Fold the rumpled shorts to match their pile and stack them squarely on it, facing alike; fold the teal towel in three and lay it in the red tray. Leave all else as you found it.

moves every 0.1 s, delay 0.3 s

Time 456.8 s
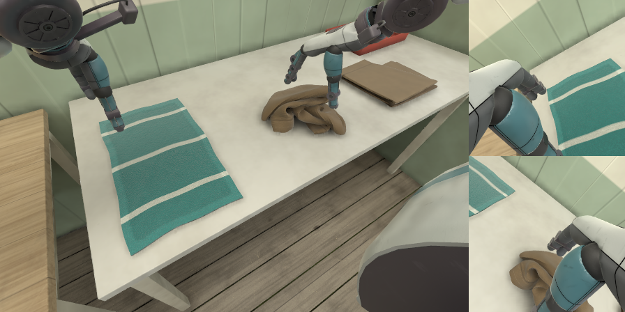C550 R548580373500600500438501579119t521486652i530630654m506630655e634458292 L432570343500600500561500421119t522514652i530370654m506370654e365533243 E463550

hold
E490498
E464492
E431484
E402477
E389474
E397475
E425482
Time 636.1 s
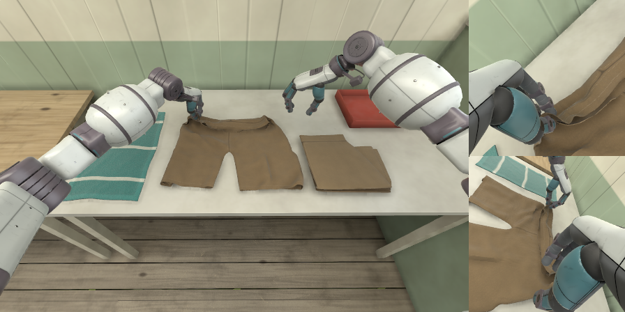C552 R558627403500600500406500534045t521526653i530591655m505591654e631589298 L457656428500600499474499404000t523447651i533429654m506433653e389602306 E500552

L494501516501489501500e511497509
L496504516501489501500e512497509
L496506516501489500500
L496509515500489500500
L495510515500489501500
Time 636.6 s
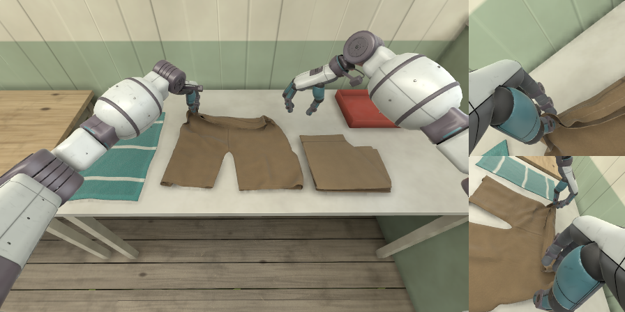C552 R558627403500600500406500534045t521526653i530591655m505591654e631589298 L454654437500600499492499400000t523447651i533429654m506433653e395601310 E500552

L496510515501489501500
L496511515501489501500
L496511514501489501500
L497511513500490500500
L497512512500492500500
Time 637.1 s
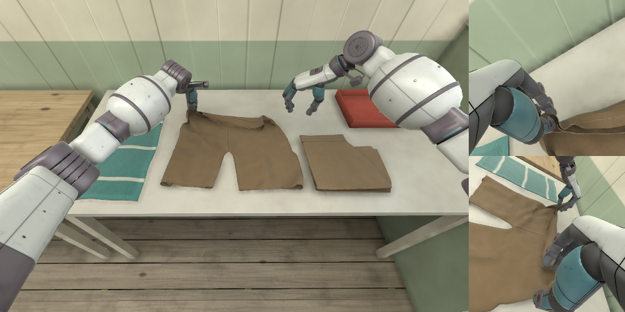C552 R558627402500600500406500534045t521526653i530591655m505591654e631589298 L452659445500600499512499401000t523447651i533429654m506433653e404601315 E500552

L497513512501493501500
L497513511501492501500
L498513510501493501500
L498512509501494500500
L498510506500495500500
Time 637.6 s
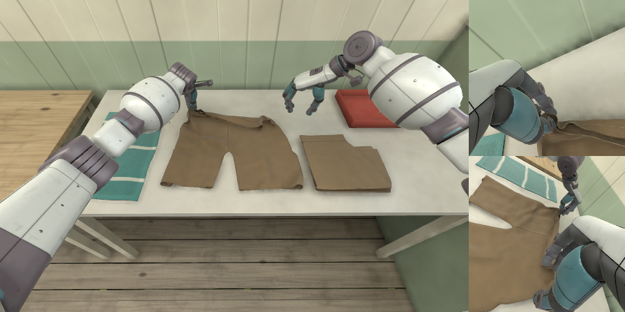C552 R558627402500600500406500534045t521526653i530591655m505591654e631589298 L450665452500600499528499404000t523447651i533429654m506433653e414600320 E500552

L499507504
hold
L499501500501499501500
hold
L500501500
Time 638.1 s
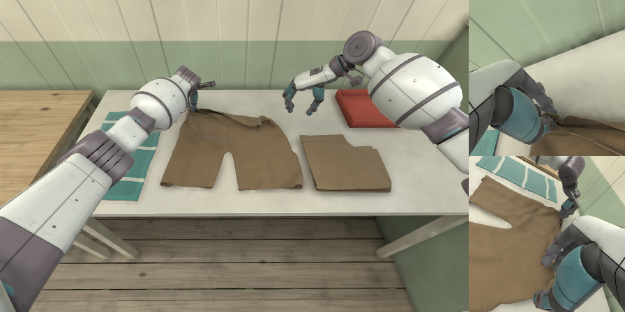C552 R558627402500600500406500534045t521526653i530591655m505591654e631589298 L449670456500600499538499407000t523447651i533429654m506433653e422599323 E500552

hold
hold
hold
hold
hold
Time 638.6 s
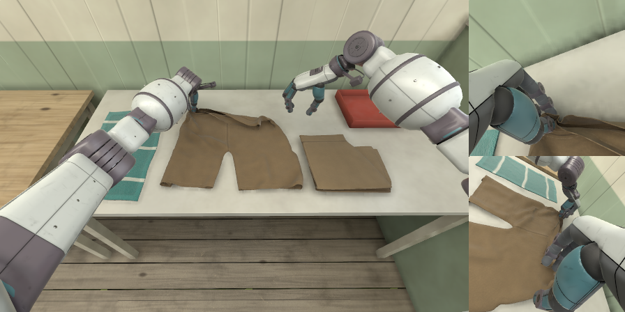C552 R558627402500600500406500534045t521526653i530591655m505591654e631589298 L449671456499600500539500408000t523447651i533429654m506433653e422599323 E500552

R496501504500501500500
R491503508500502500500t500496500i500503500m500503500
R484506513500504499500t500495500i500504500m500504500
R480508516499506499500i500504500
R476510519499507499500
R474512521500507499500
R474515521500507499500
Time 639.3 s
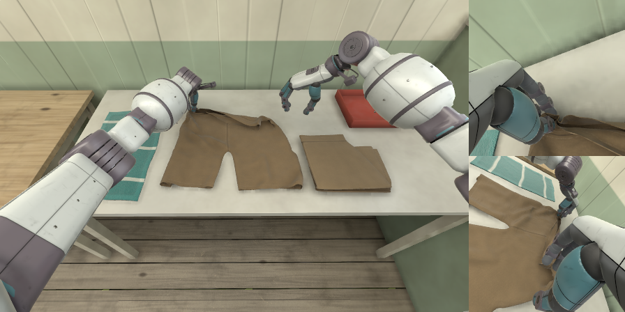C552 R554628405500600500407500537050t521523653i530593655m505593654e628590300 L449671456499600500539500408000t523447651i533429654m506433653e422599323 E500552

R476517519500508499500
R477518518500508498500
R479519517500508498500
R481520516500508499500
R482521514500508499500
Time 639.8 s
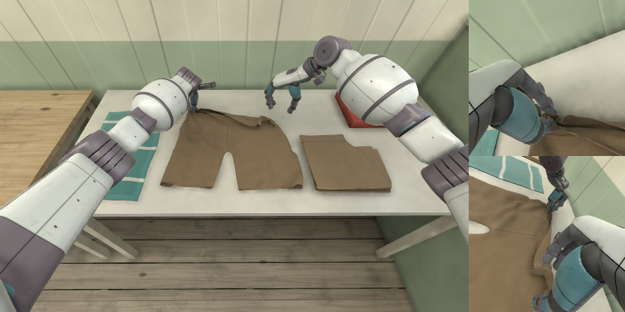C552 R542635415502600498412503548054t521521653i530595655m505595654e616593309 L449671456499600500539500408000t523447651i533429654m506433653e422599323 E500552

R483522512500508499500
R485522511501508498500
R487523509501507498500
R488524508500507499500e487505504
R489526507499506499500
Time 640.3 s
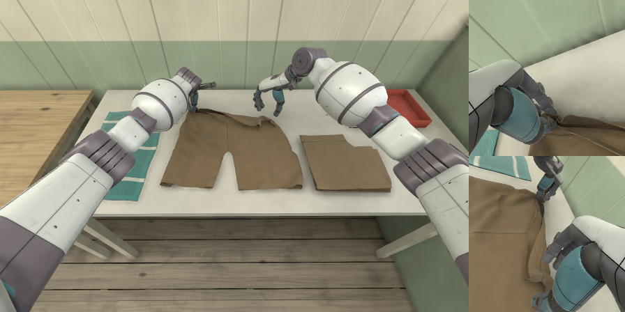C552 R532646423504600496420506560054t521521653i530595655m505595654e605596314 L449671456499600500539500408000t523447651i533429654m506433653e422599323 E500552

R491527506499504498500
R492527504499502498500 L500500500
R495525504500502499500
R497519503500502499500
R498514501
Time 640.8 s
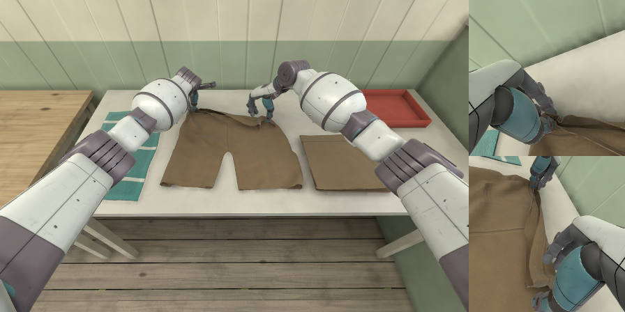C552 R526659427506600493428509568054t521521653i530595655m505595654e597599316 L449671456499600500539500408000t523447651i533429654m506433653e422599323 E500552

hold
R500503499
hold
R500500500
hold
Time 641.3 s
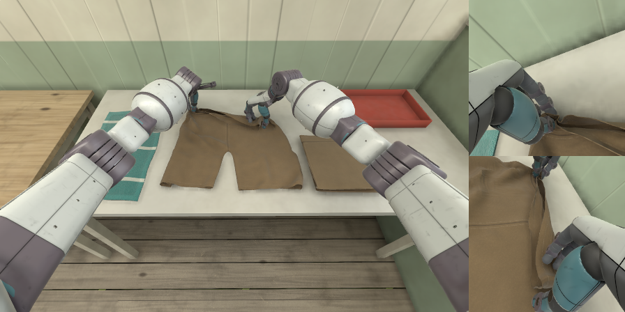C552 R524667428507599493429511570054t521521653i530595655m505595654e592601317 L449671456499600500539500408000t523447651i533429654m506433653e422599323 E500552

hold
hold
hold
hold
hold
R499501501
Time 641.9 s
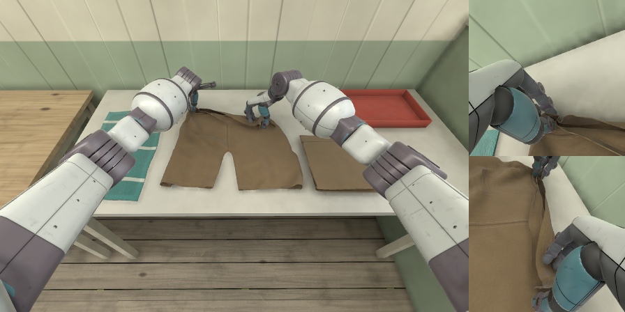C552 R524667428507599493429510570054t521521653i530595655m505595654e593602317 L449671456499600500539500408000t523447651i533429654m506433653e422599323 E500552

R499503501
R500504500
R500505499
R500505500
R500505500
R500505500
R500505500
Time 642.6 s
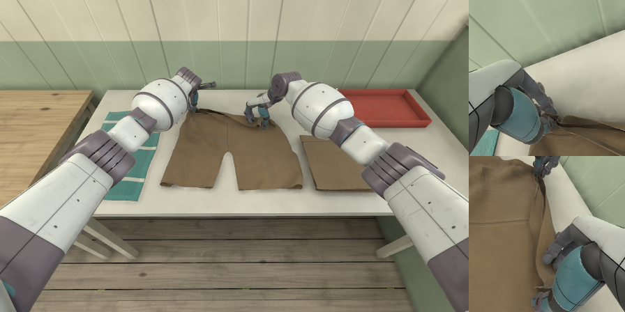C552 R524669428507599493429510570054t521521653i530595655m505595654e592602316 L449671456499600500539500408000t523447651i533429654m506433653e422599323 E500552

R500505500
R500505500
R500505500
R500505500
R500500500
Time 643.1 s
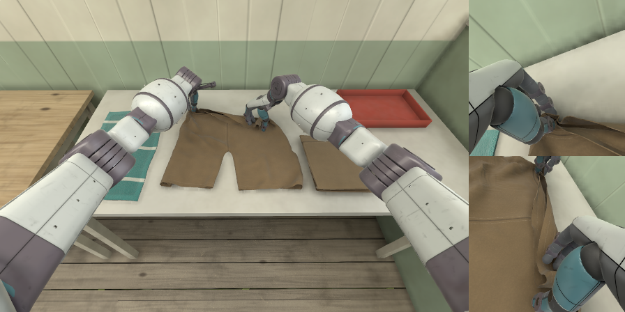C552 R524672428507599493429510570054t521521653i530595655m505595654e591603316 L449671456499600500539500408000t523447651i533429654m506433653e422599323 E500552

Rm501501501
Rm501502501
hold
hold
hold
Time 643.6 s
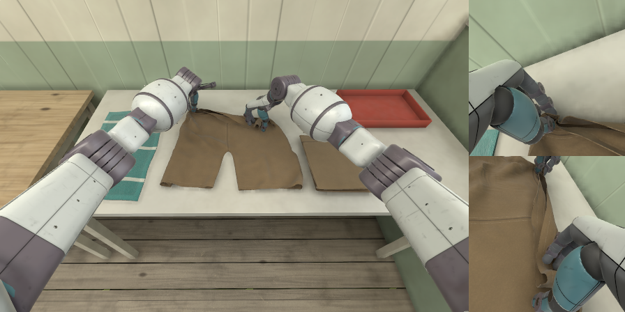C552 R524672428507599493429510570053t521521653i530595655m506595654e591603316 L449671456499600500539500408000t523447651i533429654m506433653e422599323 E500552

Ri499501500
hold
Rt500501500i500499500m499500500
Rt501505499i500497499m500498499
R499501501t500503500i500498500m500498500
R499500502i500499500m500499500
R498500502t500509499i500494500m500497500
R498500502t500501500i500499500m500499500
R498500502t500503500i500496500m500496500
